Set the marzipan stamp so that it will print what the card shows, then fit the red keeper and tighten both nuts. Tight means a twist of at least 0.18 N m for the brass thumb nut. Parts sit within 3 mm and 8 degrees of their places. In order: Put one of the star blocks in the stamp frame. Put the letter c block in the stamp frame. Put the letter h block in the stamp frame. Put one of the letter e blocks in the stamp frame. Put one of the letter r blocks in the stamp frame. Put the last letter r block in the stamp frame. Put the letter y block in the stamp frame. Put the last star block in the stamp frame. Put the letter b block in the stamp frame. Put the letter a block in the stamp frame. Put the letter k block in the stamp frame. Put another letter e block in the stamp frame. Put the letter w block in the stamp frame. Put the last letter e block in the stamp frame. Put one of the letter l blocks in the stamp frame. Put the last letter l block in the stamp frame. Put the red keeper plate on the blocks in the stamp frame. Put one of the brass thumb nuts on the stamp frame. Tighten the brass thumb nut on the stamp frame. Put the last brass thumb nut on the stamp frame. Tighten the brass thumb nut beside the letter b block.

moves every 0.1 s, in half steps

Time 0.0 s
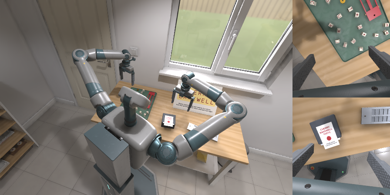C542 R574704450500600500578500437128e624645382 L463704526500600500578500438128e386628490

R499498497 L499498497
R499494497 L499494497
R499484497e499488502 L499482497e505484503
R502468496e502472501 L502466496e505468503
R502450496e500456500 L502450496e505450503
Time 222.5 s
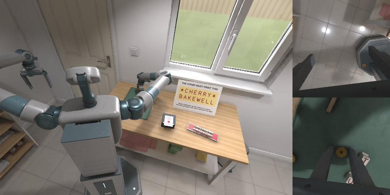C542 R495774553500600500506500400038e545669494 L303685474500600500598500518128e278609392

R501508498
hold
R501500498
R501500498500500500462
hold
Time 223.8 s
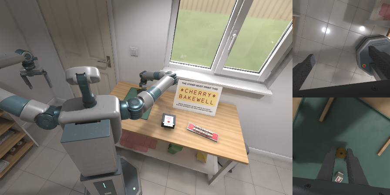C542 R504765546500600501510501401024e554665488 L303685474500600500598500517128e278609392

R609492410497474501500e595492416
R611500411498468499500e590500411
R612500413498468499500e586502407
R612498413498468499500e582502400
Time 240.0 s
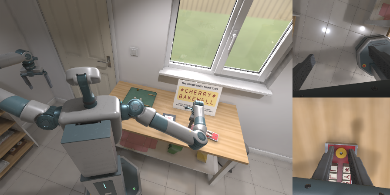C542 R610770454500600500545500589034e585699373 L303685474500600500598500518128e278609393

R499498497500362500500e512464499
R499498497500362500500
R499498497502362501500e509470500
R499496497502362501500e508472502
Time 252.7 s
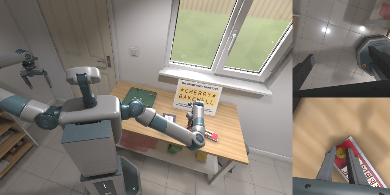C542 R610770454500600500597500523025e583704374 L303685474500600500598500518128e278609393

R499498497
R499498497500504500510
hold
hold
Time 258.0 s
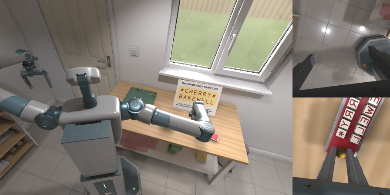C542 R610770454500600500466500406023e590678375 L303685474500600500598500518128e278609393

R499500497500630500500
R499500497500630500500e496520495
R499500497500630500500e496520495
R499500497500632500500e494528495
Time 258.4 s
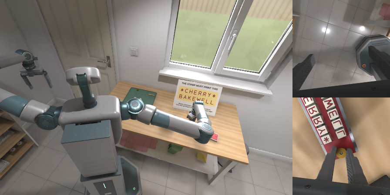C542 R610770453500600500410500457023e590681374 L303685474500600500598500518128e278609393

R499500497500632500500
R499502497500630500500e495522497
R499502497500630500500
R499502497500630500500e493528496
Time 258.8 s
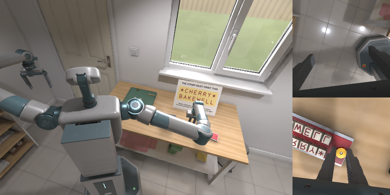C542 R610770453500600499405500532023e589685374 L303685474500600500598500518128e278609393

R499502497500632500500
R499502497500630500500e491532495
R499502497500626500500
R499502497500608500500e491530495
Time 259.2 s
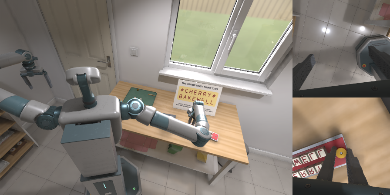C542 R610770454500600499454500589023e588689373 L303685474500600500598500518128e278609393

R499502497500588500500
R499504497500572500500
R499504497500566500500
R501504498500566500500e494518499
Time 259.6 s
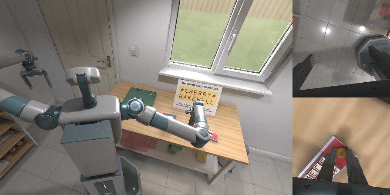C542 R610770454500600500496500600023e587692373 L303685474500600500598500518128e278609393

R501504498500566500500
R501504498500566500500
R499504497500564500500e494520499
R499504497500546500500
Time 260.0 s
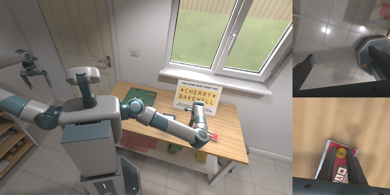C542 R610771454500600500532500595023e586695373 L303685474500600500598500518128e278609393

hold
hold
hold
hold
R502504496502530501500
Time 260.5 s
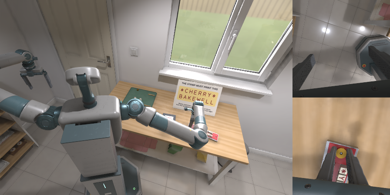C542 R610771454500600500537500593024e586696373 L303685474500600500598500518128e278609393

R501504498502554501500
R502504496500570500500e493520501
R499502497500568500500
R499502497500562500500
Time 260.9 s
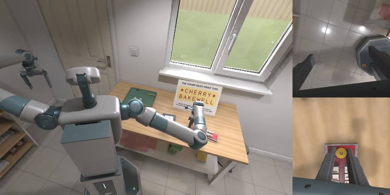C542 R610771454500600500565500576025e585698373 L303685474500600500598500518128e278609393

R499502497500560500500e493520501
R499502497500558500500
R499502497500558500500
R499502497500556500500e494520504
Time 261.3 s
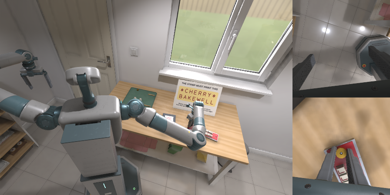C542 R610771454500600500587500549024e584701373 L303685474500600500598500517128e278609393

R499500497499554502500
R499500497499540502500
R499500497500524500500
hold
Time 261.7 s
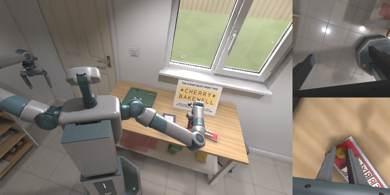C542 R610771453500600500596500528025e583703373 L303685474500600500598500518128e278609393

hold
hold
R499500497500504500510
hold
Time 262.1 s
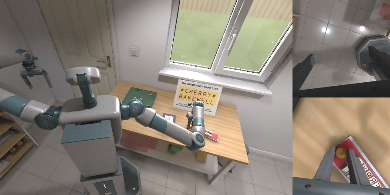C542 R610771453500600500596500527030e583703373 L303685474500600500598500518128e278609393

hold
R500498500
R500494500
R499474502
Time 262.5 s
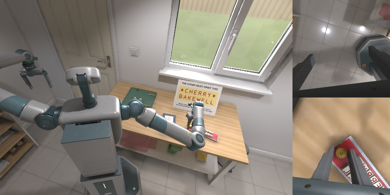C542 R610771453500600500597500526034e583704373 L303685474500600500598500517128e278609393

R495450504502498501500e505488503
R479432519502488501500e512482513
R464428535500476500500e516478526
R457442545500464500500e520474535
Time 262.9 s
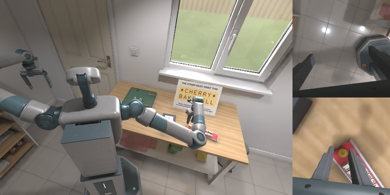C542 R607760457500600500594500534034e585701375 L303685473500600500598500518128e278609393

R457458545500456500504e519474534
R462474539500454500500e515480532
R465480534500452500500e514478530
R468482533500452500500e513480531
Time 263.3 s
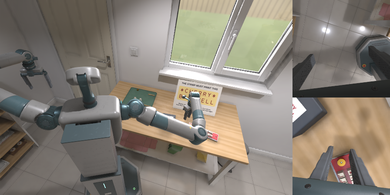C542 R601756464500600500583500555038e587697380 L303685474500600500598500517128e278609393

R468482533500452500500e513480531
R468482533500452500500e511482531
R468482533500452500500e511480531
R468482533500452500500e510480532
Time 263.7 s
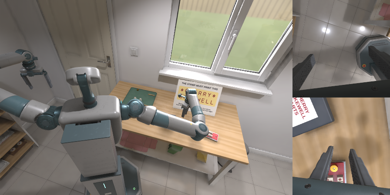C542 R595753470500600500561500579038e590693386 L303685474500600500598500518128e278609393

R468482533499452502500
R466482532501454503500
R466482532502454501500
R466484532502452501500e508484533
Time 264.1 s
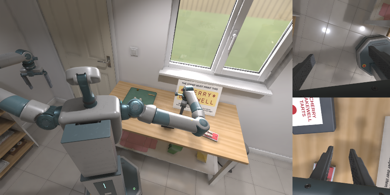C542 R589750476500600500537500593038e591689391 L303685474500600500598500518128e278609393

R468484533500452500500
R468484533500452500500
R468486533500452500500
R466486532500452500500
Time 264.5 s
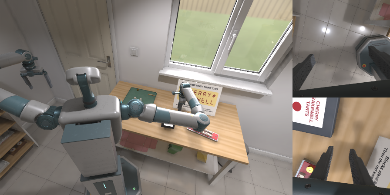C542 R584748482500600499509501600038e593686398 L303685474500600500598500518128e278609393

R465486534502452501500e505480539
R465486534502454501500e504480540
R465488534502454501500
R466488532500452500500e505462543
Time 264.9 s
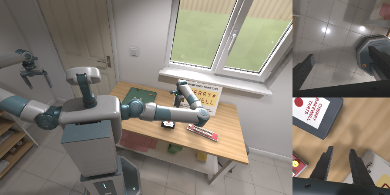C542 R578746488500600500481500598038e594682404 L303685474500600500598500518128e278609393

R466488532500452500500e504458545
R465488534500452500500
R465490534500452500500
R465490534502452501500
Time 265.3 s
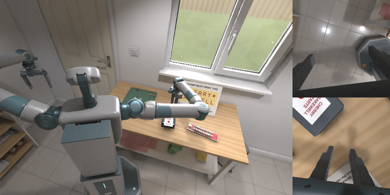C542 R572745494500600499453501589038e594675412 L303685474500600500598500518128e278609393

R466492532502452501500
R463490533502452501500
R463492533500452500500
R463492533500454500500
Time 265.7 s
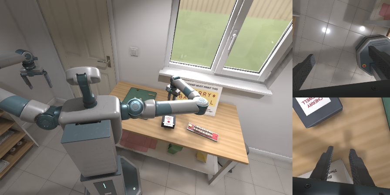C542 R566744500500600500430500572038e594670420 L303685474500600500598500518128e278609393

R465494534500454500500
R465494534500454500500
R466494532502452501500
R464494531502452501500
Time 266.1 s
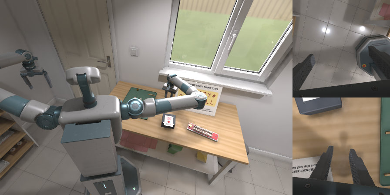C542 R560743506500600499413500549038e592666428 L303685474500600500598500518128e278609392

R464494531502452501500
R463494533500452500500
R463496533500452500500
R463498533500452500500
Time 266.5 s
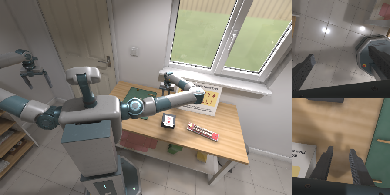C542 R554743512500600499403500523038e590662436 L303685474500600500598500518128e278609392

R465498534500452500500
R465496534502452501500
R464496531502452501500
R463496533502452501500
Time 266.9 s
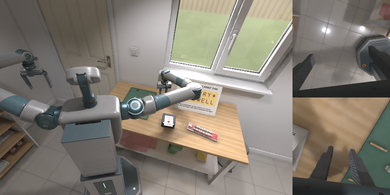C542 R549742518500600500400500497038e587659444 L303685474500600500598500518128e278609392

R463498533500454500500
R463498533500454500500
R464498531500452500500
R464496531500452500500e475478545
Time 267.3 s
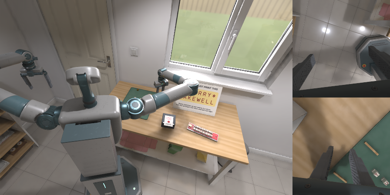C542 R541742524500600499406500466038e583657451 L303685474500600500598500518128e278609392

R463496533500452500500
R465498534502452501500
R465498534502452501500
R466500532502452501500
